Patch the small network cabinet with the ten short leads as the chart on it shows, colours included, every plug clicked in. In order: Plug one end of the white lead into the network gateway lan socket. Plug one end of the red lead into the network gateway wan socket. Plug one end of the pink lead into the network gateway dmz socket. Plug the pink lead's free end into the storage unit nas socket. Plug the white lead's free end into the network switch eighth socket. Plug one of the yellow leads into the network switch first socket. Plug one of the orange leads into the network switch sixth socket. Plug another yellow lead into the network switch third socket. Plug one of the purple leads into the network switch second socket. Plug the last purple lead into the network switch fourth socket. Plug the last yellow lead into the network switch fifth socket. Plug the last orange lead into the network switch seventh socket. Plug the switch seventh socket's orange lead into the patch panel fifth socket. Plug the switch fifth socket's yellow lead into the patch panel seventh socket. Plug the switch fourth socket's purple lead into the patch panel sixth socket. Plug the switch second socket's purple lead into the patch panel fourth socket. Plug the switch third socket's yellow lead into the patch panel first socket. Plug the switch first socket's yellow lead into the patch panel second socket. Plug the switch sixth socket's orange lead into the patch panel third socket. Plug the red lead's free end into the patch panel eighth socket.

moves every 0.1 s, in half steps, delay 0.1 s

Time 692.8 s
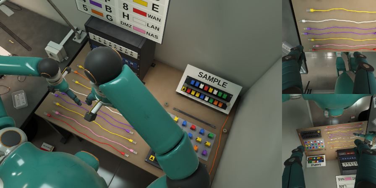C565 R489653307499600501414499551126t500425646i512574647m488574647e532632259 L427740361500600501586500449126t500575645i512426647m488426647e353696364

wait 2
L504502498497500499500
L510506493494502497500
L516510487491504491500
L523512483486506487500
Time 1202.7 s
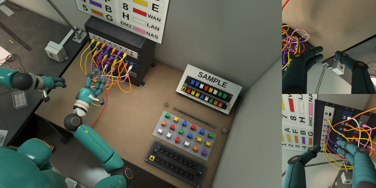C565 R467723374536503593515598491042t500470645i512529647m488529647e491755270 L415752377527589538409536480031t500525645i512476647m488477647e325705369

R548510428512502557500 L532518454476442488500
R551518451502502560500 L532518454478442489500
R556522469493504560500 L532518454478442489500
R559522478489506560500 L533518456479440491500e560528494
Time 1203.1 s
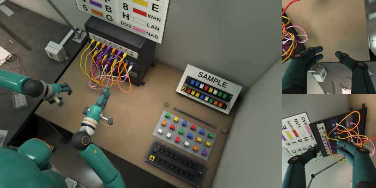C565 R477726357535511593472596500042t500470645i512529647m488529647e492762253 L422756367520593531430536438031t500525645i512476646m488477647e339715369

R557522479488510558500 L533518456480440492500e559504501
R556522477487512557500 L534518453480440492500e555486505
R557524475485514558500 L532520454481440494500e553484502
R558520472485518558500 L532516454482440496500e553494497
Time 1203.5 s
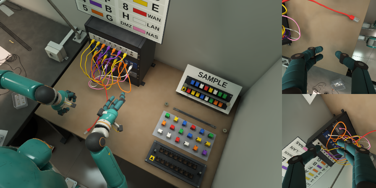C565 R491732351530536588429570495042t500470645i512529647m488529647e492763250 L430761355513597522473524407031t500525645i512476647m488477647e355716369

R557522475484522556500 L532516454482440496500e551498494
R556526477482524552500 L530520455485438497500e549504490
R558520477481526550500 L533516456486438498500e548514484
R559524476481530550500 L532520454484438499500e547530478
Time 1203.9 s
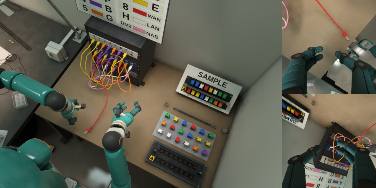C565 R502737346525555580408539502042t500470645i512529647m488529647e491763253 L436764346508599515512514402031t500525645i512476646m488477647e363716368

R558524477481532546500 L532520454487438500500
R549520481482530539500 L531522459487438500500
R537514485484524531500 L525528466488442502500
R520508492490514516500 L514544479492454502500
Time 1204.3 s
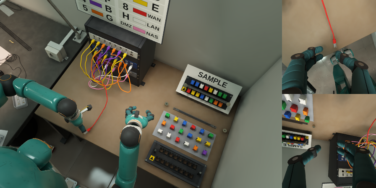C565 R514742341518573566402506520042t500470645i512529647m488529647e492760259 L443768336502600505555503417031t500525645i512476646m488477647e373723362

R508502498 L503554494496470502500
L499538498496486502500
L500512500497496499500
hold
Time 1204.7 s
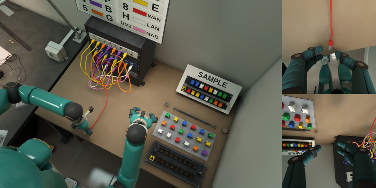C565 R516743339517577562403500526042t500470645i512529647m488529647e493759261 L444778333499600500574500433031t500525645i512476646m488477647e374730358

hold
L502518499500508500500t500497500i500504500m500504500
L505538497500514500500t500496500i500505500m500505500
L505546497500512500500t500496500m500504500
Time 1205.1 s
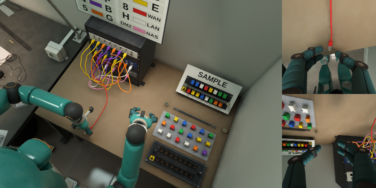C565 R516743339517577562403500526042t500470645i512529647m488529647e493759261 L445781333500600500572500430028t500524645i512478647m488478647e374732357

L504540498t500499500i500501500m500501500
L502532499500502500500t500495499i500504499m500504499
L500522500t500499500i500501500m500502500
Lt500494498i500505498m500505498
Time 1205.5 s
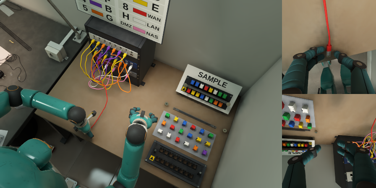C565 R516743339517577562403500526042t500470645i512529647m488529647e493759261 L445789333500600500569500427020t500519645i512482646m488482646e374734355

L498506501t500501501i500499500m500499500
Li500499501e500496504
Lt500503502m500497501
R500500500 Lt500503502i500498501
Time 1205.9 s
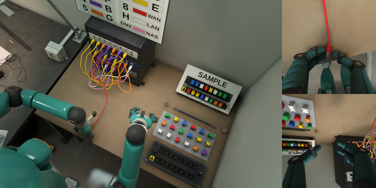C565 R516743339517577562403500526042t500470645i512529647m488529647e493759261 L445789332500600500569499427018t500518644i512483646m488483646e374734356

Lt500499502i500502501m500503501
L498502501t500497501i500503501
L498502501t500496500i500504500m500505500
L498502501t500495500i500505500m500506500
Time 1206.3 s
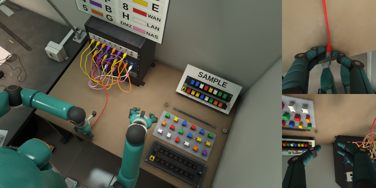C565 R516743339517577562403500526042t500470645i512529647m488529647e493759261 L445789332501600499569499427016t500517646i512484647m488484647e374734356

Lt500495500i500505500m500505500
Lt500499500i500505500m500505500
Lt500497499i500502499m500502499
Lt500493497i500504498m500504498
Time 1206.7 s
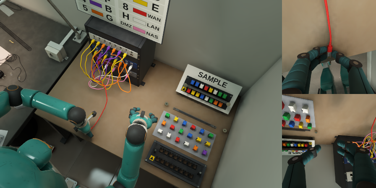C565 R516743339517577562403500526042t500470645i512529647m488529647e493759261 L445788332500600500569499427010t500515646i512488647m488489647e374734356

Lt500489496i500506497m500506497
Lt500489496i500507497
Li500508497m500507497
hold
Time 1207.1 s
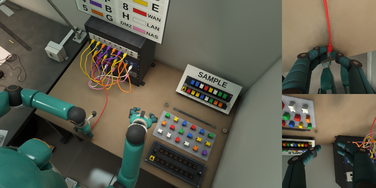C565 R516743339517577562403500526042t500470645i512529647m488529647e493759261 L445789332500600500569500427008t500513645i512488647m488489647e374734356

hold
R484504504506490495500 L498468501500506500500
R468506508510478488500 L498436501500516500500
R457508509514472484500 L500428504500534500500
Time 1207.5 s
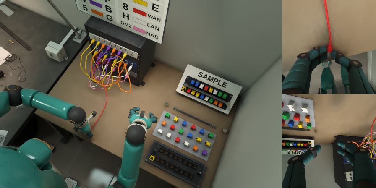C565 R515744340516575564403501523042t500470645i512529647m488529647e492760260 L445786332500600499567500426008t500513645i512488647m488489647e374733357

R451510510516468483500 L498438510501550502500
R447512512518466482500 L495452521501558502500
R446512513518466479500 L494460532498562501500
R446512513520466478500 L493464538498562501500
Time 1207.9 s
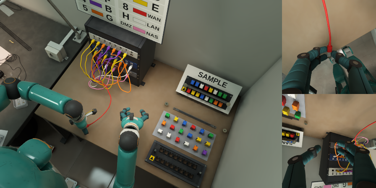C565 R505745342510566575401513501042t500470645i512529647m488529647e489764252 L445772335500600501539501408008t500513645i512488647m488489647e375724361

R446512513521466480500 L492466540498560501500
R446512513523466479500e474516455 L492468540498560501500
R444514514524468481500e475516457 L491468543498560501500
R444512514524468481500e480512458 L491466543498562501500
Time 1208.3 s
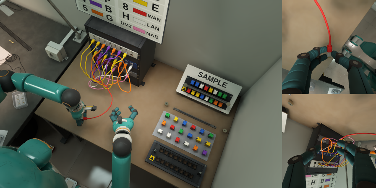C565 R492748346499552585407531480042t500470645i512529647m488529647e484768242 L443765343500600500494500400008t500513645i512488647m488489647e372716365

R444514514526468480500 L492468540498562501500
R442510514527470479500 L495464541500562500500
R442516514526470480500 L492468540500562500500
R442514514528470481500e504500473 L490466541500560500500
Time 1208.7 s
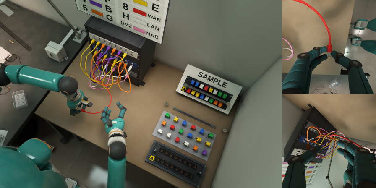C565 R479750349485537592420550467042t500470645i512529647m488529647e481770233 L441757353500600500450500414008t500513645i512488647m488489647e369708368

R442514514531472482500e511496478 L492468540498558501500
R439514516531472482500e540482481 L493472535498552501500
R439512516532474483500e572464491 L496476527500542500500
R442512514533476485500e591450506 L498488517500524500500
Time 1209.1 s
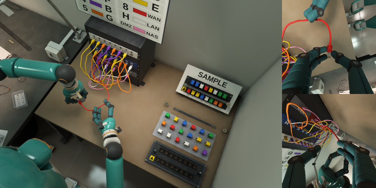C565 R464753353467518593439571465042t500470645i512529647m488529647e490766228 L439750362500600500416500446008t500513645i512488647m488489647e365702370

R446514513529478487500e599438525
R453510513526480489500e593430544
R461508511522484491500e577432552
R480506506513492495500
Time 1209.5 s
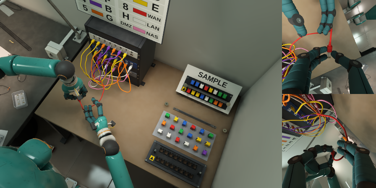C565 R453755356455504589450582471042t500470645i512529647m488529647e505756233 L439749363500600500413500451008t500513645i512488647m488489647e365701371

R493502499
R497500499
hold
hold
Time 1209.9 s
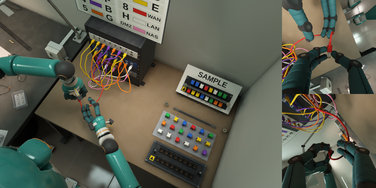C565 R451756357452500588453585475042t500470645i512529647m488529647e510751237 L439749363500600500413500451008t500513645i512488647m488489647e365701370

hold
R482488496499496489500t500505500i500495500m500495500
R468476490497494481500
R461472491496494479500t500505500i500495500m500495500e465530498
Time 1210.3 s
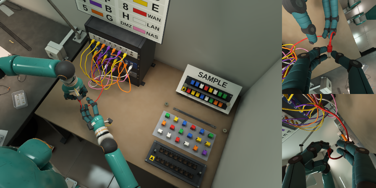C565 R447753356450504586460587472035t500473645i512526647m488526647e507754237 L439749363500600500413500451008t500513645i512488647m488489647e365701370

R461476495496496479500t500508498i500493498m500494498e478518514
R468486512498498488500t500501500i500498500m500498500e488508529
R475498525e492504536
R483498520m500502501e495500525
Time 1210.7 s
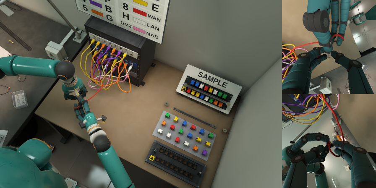C565 R440750358449511585469590470028t500477645i512522646m488522646e503757242 L439749363500600500413500451008t500513645i512489647m488488647e365701370

R495500507499500498500e497500508
Rm500502501e498500501
R499500498
Rt500509500i500491500m500511500
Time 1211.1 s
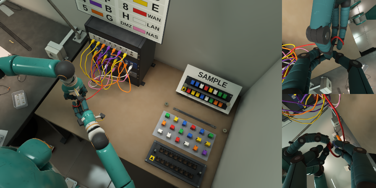C565 R440750358449512585470590470030t500476645i512523647m488523647e503757243 L439749363500600500413500451008t500513645i512489647m488488647e365701370

Rt500521497i500478492m500510500
Rt500521496i500478491
Rt500514497i500479490
Rt500511496i500479489 L500500500
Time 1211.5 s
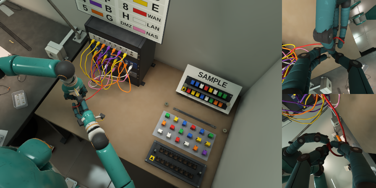C565 R440751358449512585470590470012t500491644i512511644m488530646e503757243 L439749363500600500413500451008t500513645i512489646m488488647e365701370

Rt500516493
Rt500520491
hold
Ri500479488
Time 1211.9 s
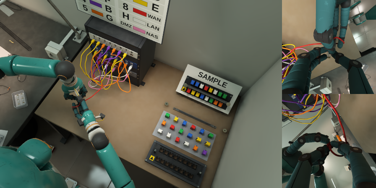C565 R440750358449511585470590470010t500494644i512512644m488531646e503757243 L439749363500600500413500451008t500514646i512490646m488488647e365701370

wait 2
Lt500495498i500503499m500504499
Lt500499500i500501500m500500501
Lt500501500i500498500m500498500
Lt500502500i500497500m500497500
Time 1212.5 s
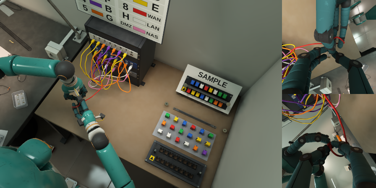C565 R439750358449511585470590470010t500494644i512513644m488531646e503757243 L439749363500600500413500451010t500515646i512489647m488487648e365701370

Lt500503499i500496500m500496499
Lt500507499i500491500m500492499
Lt500511499i500490500m500491500
Lt500507500m500493500
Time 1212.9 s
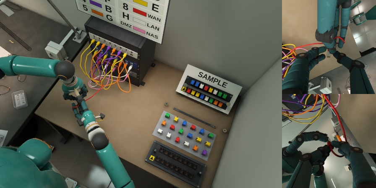C565 R439751358449511585470590470010t500495644i512513644m488532646e503757243 L439749363500600500413500451024t500522645i512481646m488480647e365701370

Lt500503500i500495500
Lt500499500
L500482500
L498448501e501462506
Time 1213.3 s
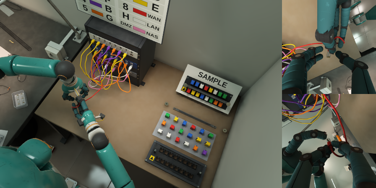C565 R439751358449511585470590470010t500495644i512513644m488532646e503757243 L439749363500600500413500451031t500525645i512477647m488477647e365701370

L475440513500502500500e476440510
L436464533502504499500e433456515
R513488500499506503500 L416486542507516496500
R538470498497516504500e496506484 L418504538517536493500
